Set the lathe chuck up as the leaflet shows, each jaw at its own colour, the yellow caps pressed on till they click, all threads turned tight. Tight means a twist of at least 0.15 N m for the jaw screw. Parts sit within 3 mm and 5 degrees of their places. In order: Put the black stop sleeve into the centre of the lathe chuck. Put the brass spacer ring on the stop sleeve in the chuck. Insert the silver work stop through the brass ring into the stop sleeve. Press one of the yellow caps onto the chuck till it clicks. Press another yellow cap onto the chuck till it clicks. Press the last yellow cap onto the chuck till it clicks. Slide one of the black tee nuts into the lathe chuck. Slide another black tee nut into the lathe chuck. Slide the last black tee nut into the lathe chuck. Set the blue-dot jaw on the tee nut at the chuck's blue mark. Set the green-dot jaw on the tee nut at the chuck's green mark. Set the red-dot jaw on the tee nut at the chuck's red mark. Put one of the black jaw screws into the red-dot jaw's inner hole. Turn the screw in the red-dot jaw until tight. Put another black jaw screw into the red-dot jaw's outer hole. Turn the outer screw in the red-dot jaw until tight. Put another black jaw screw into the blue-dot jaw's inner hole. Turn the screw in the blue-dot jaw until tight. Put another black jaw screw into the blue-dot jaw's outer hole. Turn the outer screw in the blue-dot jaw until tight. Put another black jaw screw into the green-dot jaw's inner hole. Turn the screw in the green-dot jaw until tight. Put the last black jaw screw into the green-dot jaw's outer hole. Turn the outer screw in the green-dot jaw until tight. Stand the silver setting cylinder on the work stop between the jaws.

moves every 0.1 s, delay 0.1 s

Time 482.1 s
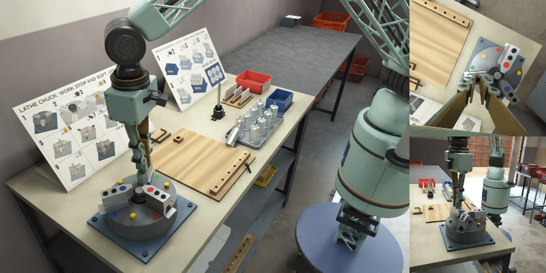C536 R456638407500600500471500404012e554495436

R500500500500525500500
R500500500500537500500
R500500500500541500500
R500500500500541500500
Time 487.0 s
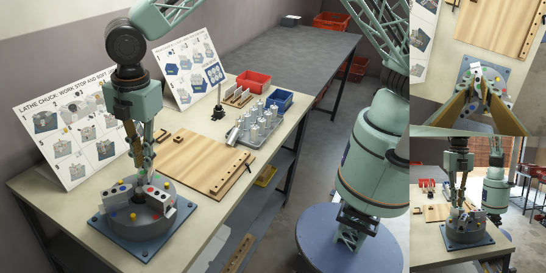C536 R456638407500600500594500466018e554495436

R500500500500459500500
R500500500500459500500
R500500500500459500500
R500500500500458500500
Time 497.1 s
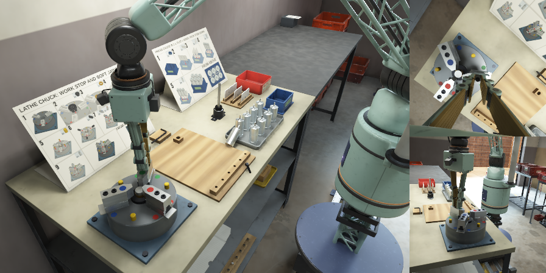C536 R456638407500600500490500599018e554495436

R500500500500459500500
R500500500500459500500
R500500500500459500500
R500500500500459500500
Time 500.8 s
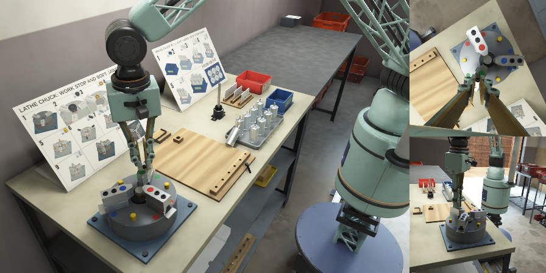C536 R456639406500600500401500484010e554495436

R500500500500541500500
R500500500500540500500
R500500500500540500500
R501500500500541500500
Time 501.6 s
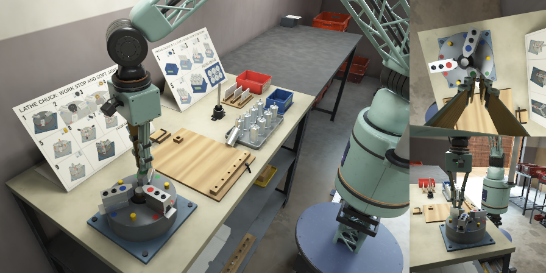C536 R456639407499600500450499586010e554495436

R500500500499541500500
R501500500500541500500
R500500500500541500500
R500500500500541499500
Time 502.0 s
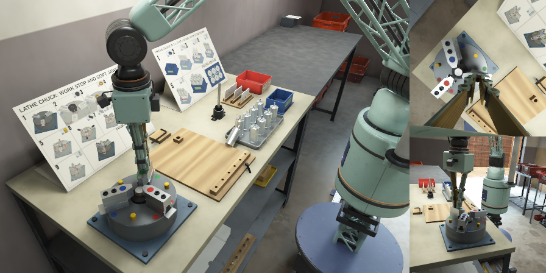C536 R456639407500600500500500600010e554495436

R500500500500541500500
R500500500500541500500
R501500500500541500500
R500500500500541500500
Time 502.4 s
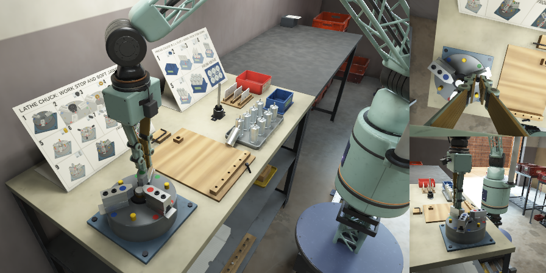C536 R456639407500600500563500578010e554495436

R500500500500541500500
R500500500500541500500
R500500500500541500500
R500500500500541500500
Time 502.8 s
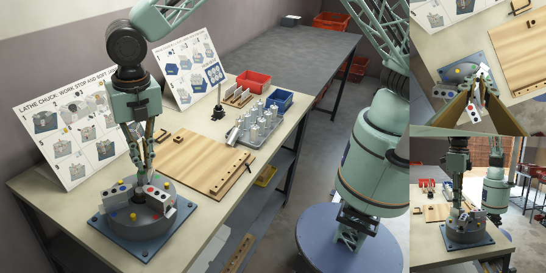C536 R456639407500600500596500528010e554495436

R500500500500541500500
R500500500500541500500
R500500500500541500500
R500500500500541500500
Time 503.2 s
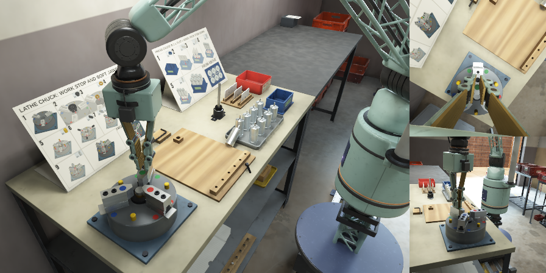C536 R456639407500600500595500469010e554495436

R500500500500533500500
R500500500500516500500
R500500500500504500500
hold
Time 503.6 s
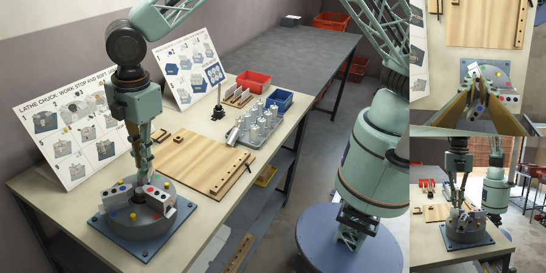C536 R456639407500600500577500436010e554495436

hold
R500500500500500500510
R500500500500500500507
hold
hold
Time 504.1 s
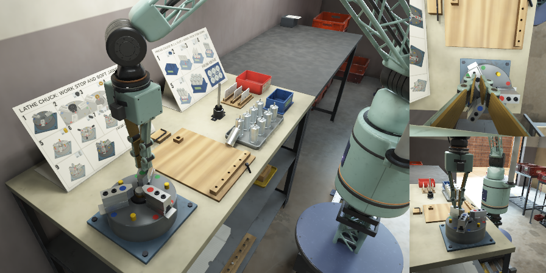C536 R456639407500600500577500436020e554495436

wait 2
R500500500
R500498500
R500498500500491500500
R500498500500475500500
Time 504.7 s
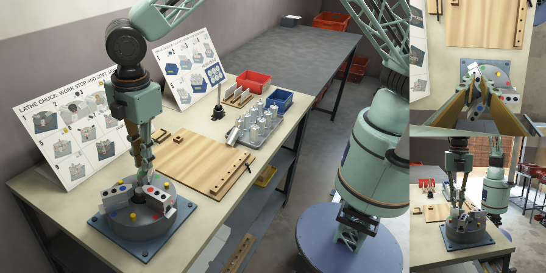C536 R456638407500600500580500440018e554495436

R500500500500463500500
R500500500500458500500
R500500500500458500500
R500500500500459500500
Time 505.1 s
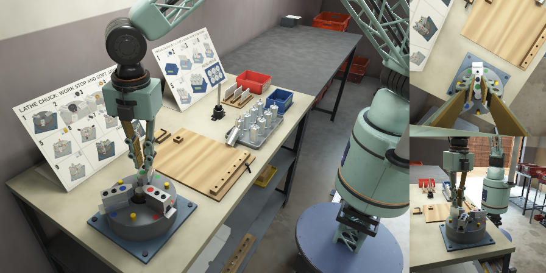C536 R456638407500600500600500493018e554495436

R500500500500459500500
R500500500500459500500
R500500500500459500500
R500500500500459500500
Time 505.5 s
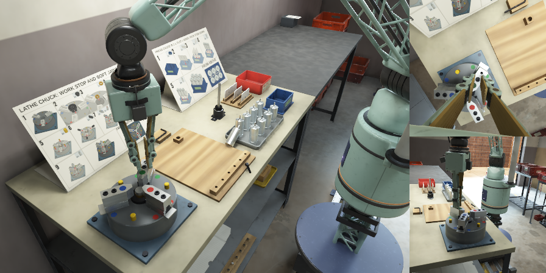C536 R456638407500600500586500551018e554495436

R500500500500459500500
R500500500500459500500
R500500500500459500500
R500500500500459500500
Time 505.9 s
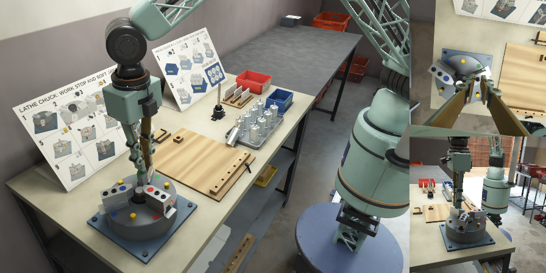C536 R456638407500600500542500591018e554495436

R500500500500459500500
R500500500500459500500
R500500500500459500500
R500500500500459500500
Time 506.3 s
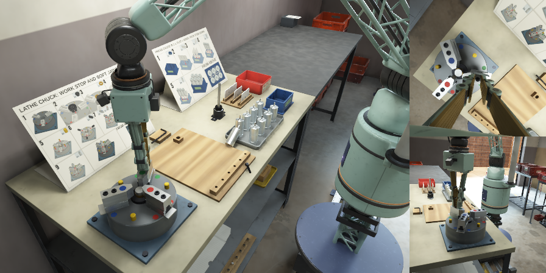C536 R456638407500600500483500599018e554495436

R500500500500459500500
R500500500500459500500
R500500500500459500500
R500500500500459500500
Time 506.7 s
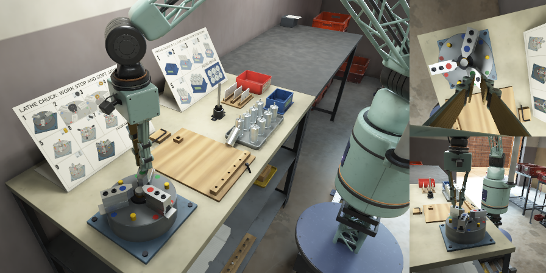C536 R456638407500600500430500572018e554495436

R500500500500459500500
R500500500500459500500
R500500500500459501500
R500500500500459501500
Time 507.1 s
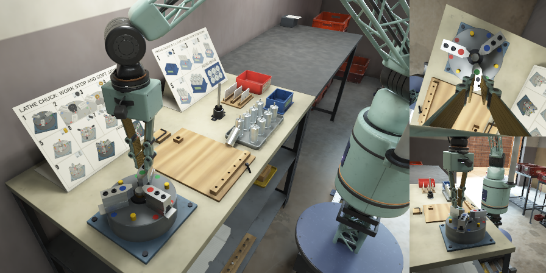C536 R456638407500600500402500520018e554495436

R500500500500459500500
R500500500500459500500
R500500500500459500500
R500499500500459500500
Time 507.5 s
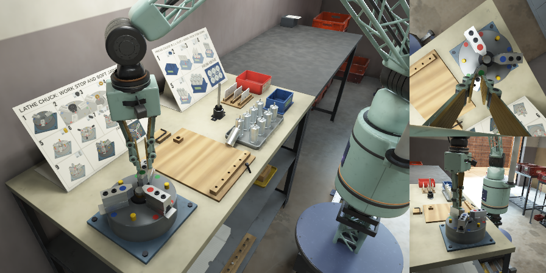C536 R456638407500600500408500460018e554495436

R500500500500459500500
R500501500500459500500
R500500500500459500500
R499500500500460500500
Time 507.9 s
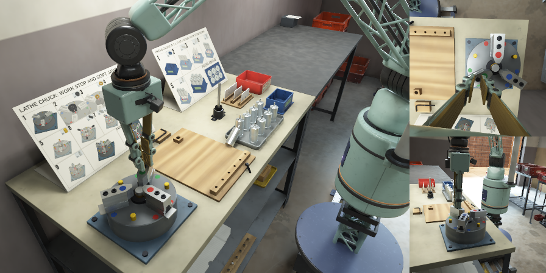C536 R456638407500600500447500415018e554495436

R500501500500471500500
R500502500
R500503500500498500500
hold
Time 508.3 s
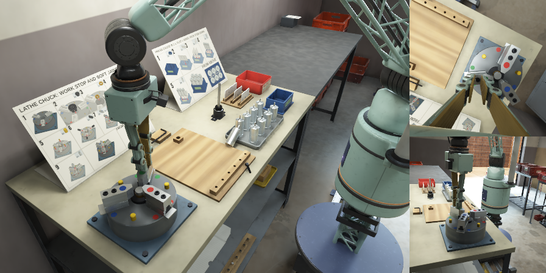C536 R456639407500600500471500404018e554495436

R500501500500500500491
R500501500500500500491
R500501500500500500482
hold
hold
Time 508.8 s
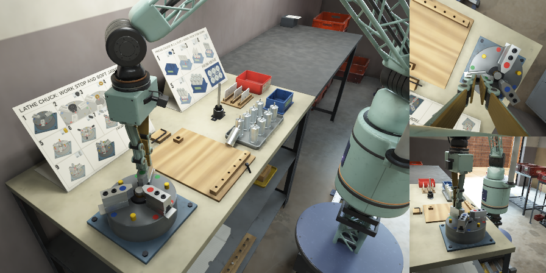C536 R456639407500600500471500404011e554495436

hold
R500500500500506500500
R500500500500521500500
R500500500500534500500
